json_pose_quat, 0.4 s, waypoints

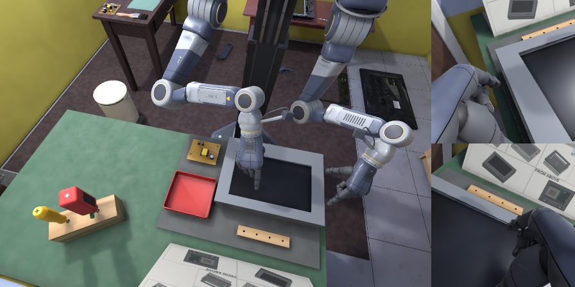R 459 52 939, 0 30 -95, 100 0 0, 71, tips 15 -12 123, 15 106 124, 6 44 74, -10 40 66, -22 39 59. L 446 289 903, 0 -43 -90, -100 0 0, 71, tips 16 12 123, 15 -105 124, 6 -44 74, -10 -40 66, -21 -39 60. Base. Camera 768 -24 1576, -50 -11 -86, -23 97 1
{"right": {"position": [0.459, 0.052, 0.939], "rotation": [0.106, -0.700, -0.698, -0.108], "gripper": 0.071, "thumb": [0.015, -0.012, 0.123], "index": [0.015, 0.106, 0.124], "middle": [0.006, 0.044, 0.074], "ring": [-0.010, 0.040, 0.066], "little": [-0.022, 0.039, 0.059]}, "left": {"position": [0.446, 0.289, 0.903], "rotation": [0.156, 0.690, -0.690, 0.155], "gripper": 0.071, "thumb": [0.016, 0.012, 0.123], "index": [0.015, -0.105, 0.124], "middle": [0.006, -0.044, 0.074], "ring": [-0.010, -0.040, 0.066], "little": [-0.021, -0.039, 0.060]}, "base": [0.000, 0.000, 0.000]}

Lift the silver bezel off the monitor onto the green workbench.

{"right": {"position": [0.454, -0.043, 0.940], "rotation": [0.078, -0.705, -0.701, -0.076], "gripper": 0.072, "thumb": [0.014, -0.012, 0.123]}, "left": {"position": [0.450, 0.287, 0.916], "rotation": [0.093, 0.700, -0.701, 0.095], "index": [0.016, -0.106, 0.124], "ring": [-0.010, -0.040, 0.067]}}
